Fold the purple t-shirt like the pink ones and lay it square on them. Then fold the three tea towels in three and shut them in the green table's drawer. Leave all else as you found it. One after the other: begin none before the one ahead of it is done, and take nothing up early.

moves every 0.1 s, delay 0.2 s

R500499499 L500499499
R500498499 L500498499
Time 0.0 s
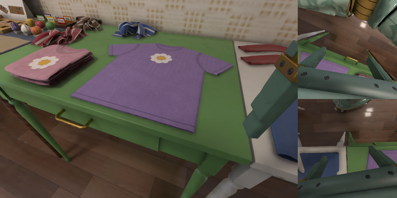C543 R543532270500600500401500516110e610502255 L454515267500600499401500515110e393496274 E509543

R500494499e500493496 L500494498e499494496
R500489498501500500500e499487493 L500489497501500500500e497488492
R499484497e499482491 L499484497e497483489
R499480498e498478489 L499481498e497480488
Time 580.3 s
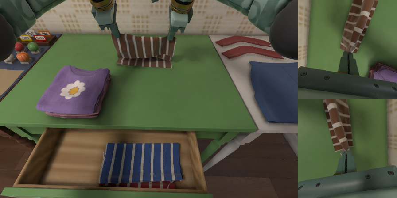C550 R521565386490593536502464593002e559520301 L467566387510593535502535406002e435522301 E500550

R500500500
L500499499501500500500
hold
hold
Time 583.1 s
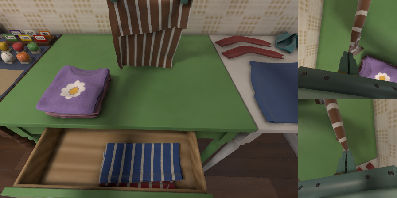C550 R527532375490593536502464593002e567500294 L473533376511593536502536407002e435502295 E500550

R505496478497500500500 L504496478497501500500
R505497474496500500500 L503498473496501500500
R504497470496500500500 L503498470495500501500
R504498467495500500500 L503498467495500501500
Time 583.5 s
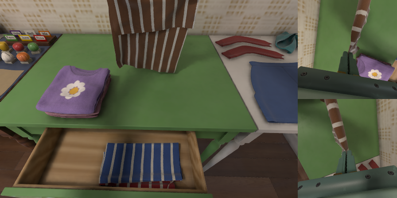C550 R529528367490594533502467595002e574496291 L475528367511594533501533405002e431499292 E500550

R504498466494499500500 L503498465495500500500
R503499466494499500500 L502498465494500500500
R503499466494500500500 L502498466494501500500
R503499468494500500500 L502499467494501500500
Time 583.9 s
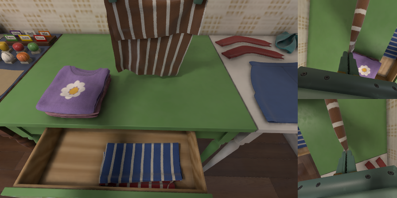C550 R531527353490596526501474597002e583493286 L477527354510596526501526404002e423496289 E500550

R502499470495500500500 L502500469495500500500
R501500472495500500500 L501500472495500500500
R501499474496499500500 L501499474496500500500e492501498
R501499476496500500500 L500499475496500500500
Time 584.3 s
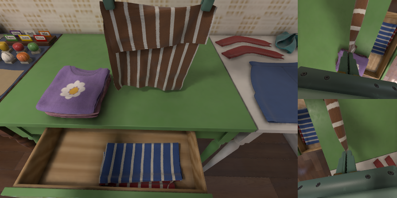C550 R532527339490598519501481598002e590491282 L478527339510598519501519402002e418494286 E500550

R501500477496500500500 L500500477496501500500
R501500477497500500500 L500500478497501500500
R500499479497500500500 L500499480497500501500
R500499487 L500499487
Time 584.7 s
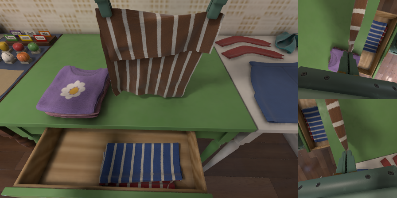C550 R533527330490598514501486599002e595490279 L478527330511598514501514401002e414494285 E500550

L500500495499500500500
hold
hold
hold
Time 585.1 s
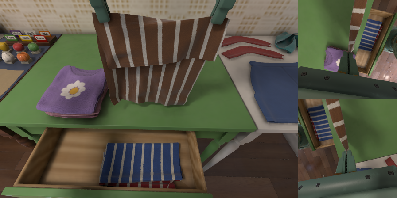C550 R533527323489599511501489599002e597490277 L478527323510599510500511401002e413494284 E500550

hold
hold
hold
hold
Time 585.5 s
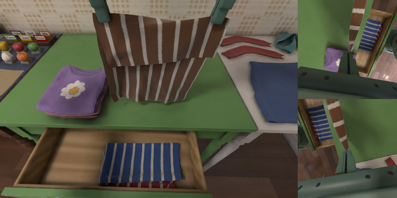C550 R533527323489599511501489599002e597490277 L478527323510599510500510401002e413494284 E500550

hold
hold
hold
hold
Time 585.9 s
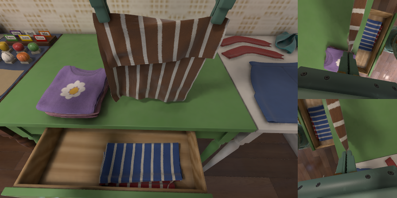C550 R533527323489599511501489599002e597490277 L478527323510599510500510401002e413494284 E500550

hold
hold
hold
hold
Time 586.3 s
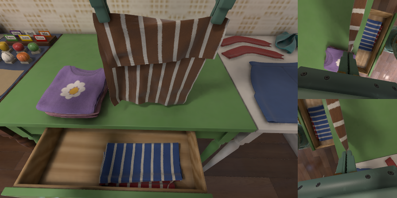C550 R533527323489599511501489599002e597490277 L478527323510599510500510401002e413494284 E500550

hold
hold
hold
hold
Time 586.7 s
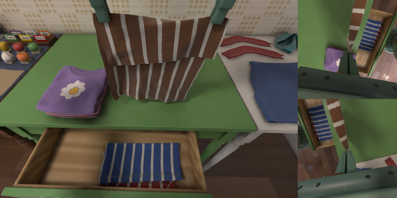C550 R533527323489599511501489599002e597490277 L478527323510599510500510401002e413494284 E500550

hold
hold
hold
hold
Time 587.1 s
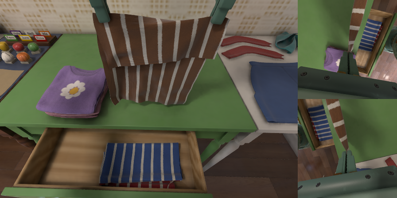C550 R533527323489599511501489599002e597490277 L478527323510599510500510401002e413494284 E500550

hold
hold
hold
hold
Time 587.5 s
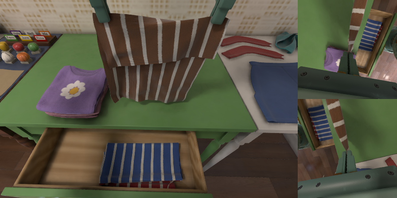C550 R533527323489599511501489599002e597490277 L478527323510599510500510401002e413494284 E500550

hold
hold
hold
hold
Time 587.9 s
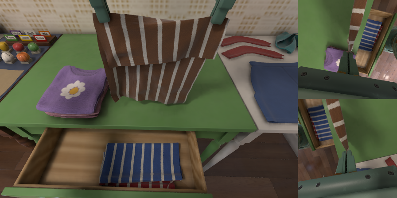C550 R533527323489599511501489599002e597490277 L478527323510599510500510401002e413494284 E500550

hold
hold
hold
hold
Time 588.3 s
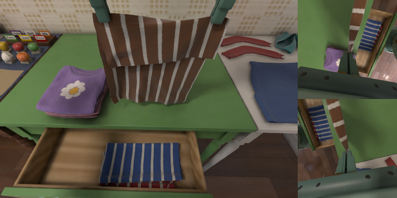C550 R533527323489599511501489599002e597490277 L478527323510599510500510401002e413494284 E500550

hold
hold
hold
hold
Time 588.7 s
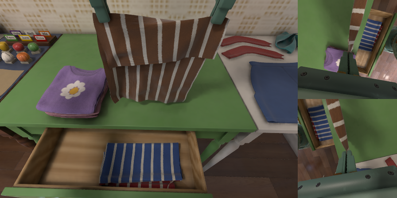C550 R533527323489599511501489599002e597490277 L478527323510599510500510401002e413494284 E500550

hold
hold
hold
hold
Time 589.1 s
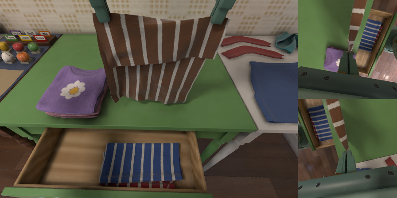C550 R533527323489599511501489599002e597490277 L478527323510599510500510401002e413494284 E500550

hold
hold
R500499494499500500500 L500503494499500500500
R500499489498500500500 L499508489498500500500
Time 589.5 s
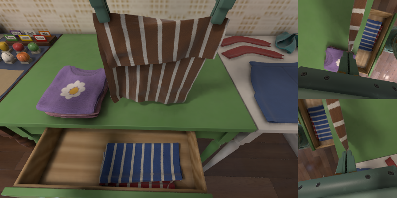C550 R533527323489599511501489599002e597490277 L478527323510599510500510401002e413494284 E500550

R500499487498499500500 L499510487498500500500
R500499488498499500500 L500509488498500500500
R500499488 L500509489
R500500488499500500500 L499510489
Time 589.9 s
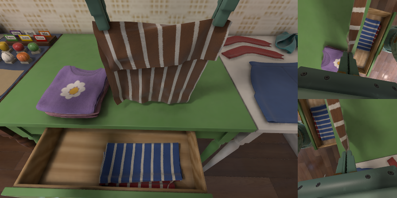C550 R533527320489599509501491600002e598490276 L478530320511599509500509400002e411495284 E500550

R500502488 L499510488499500500500
R500505488 L500509488
R501508490 L500509490
R501509493 L499509493
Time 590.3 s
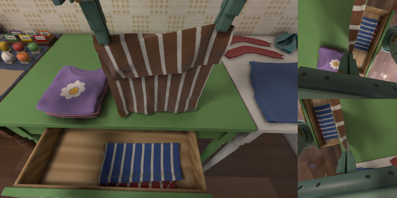C550 R533527315489599507500493600002e600490275 L478535315511599507500507400002e408498284 E500550

R500508499 L499508499501500500500
R500507504501500499500 L500507504
R500507509502501499500 L500507509502500500500
R500507512503501500500 L500508512503500500500
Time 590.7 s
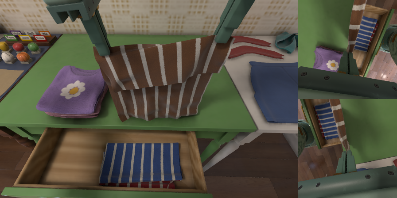C550 R533531312489599507500493600002e602492275 L478539313511599508500508400002e406500285 E500550

R500508513503500500500 L500508513503500500500
R501509514503500500500 L500509514502500501500
R501510515 L500510516502500501500
R501510516502500500500 L500510516503499500500
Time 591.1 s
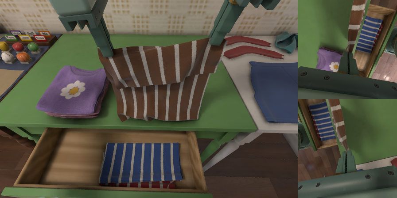C550 R533534317490599510501490599002e601494277 L478542317511599510500510401002e406502286 E500550

R500511516503500500500 L500511516
R500511516503500500500 L500512516502500500500
R500513516502500500500 L500513517503500500500
R500513516502500500500 L500513516503500500500
